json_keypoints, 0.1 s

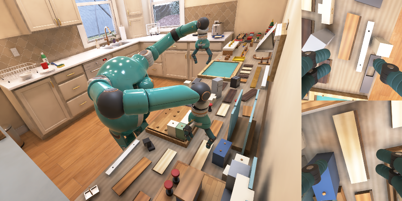R 514 -220 129, 1 0 -100, -95 31 -1, 67, tips 0 -43 145, 12 42 147, -12 42 147. L 400 357 280, 0 0 -100, -100 -1 0, 59, tips 0 38 145, 12 -37 147, -12 -37 146. Base. Camera 615 -712 639, -46 73 -51, 88 46 -13
{"right": {"points": [513.7, -219.8, 249.2, 555.8, -233.6, 129.5, 472.9, -206.9, 129.0], "thumb": [0.0, -42.7, 145.3], "index": [11.5, 41.5, 146.6], "middle": [-11.5, 41.5, 146.5]}, "left": {"points": [399.3, 357.7, 400.2, 360.5, 356.8, 280.0, 439.2, 357.4, 280.4], "thumb": [0.0, 38.5, 145.4], "index": [11.5, -37.3, 146.7], "middle": [-11.5, -37.2, 146.4]}, "base": [0.0, 0.0, 0.000]}

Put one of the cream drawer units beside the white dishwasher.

{"right": {"points": [514.0, -220.3, 249.0, 556.5, -234.1, 129.3, 472.7, -207.1, 128.8], "thumb": [0.0, -43.0, 145.3], "index": [11.5, 41.9, 146.6], "middle": [-11.5, 41.9, 146.5]}, "left": {"points": [400.1, 356.9, 400.0, 360.9, 356.1, 279.9, 440.0, 356.7, 280.1], "thumb": [0.0, 38.7, 145.4], "index": [11.5, -37.6, 146.7], "middle": [-11.5, -37.6, 146.4]}, "base": [31.5, -29.0, 0.057]}
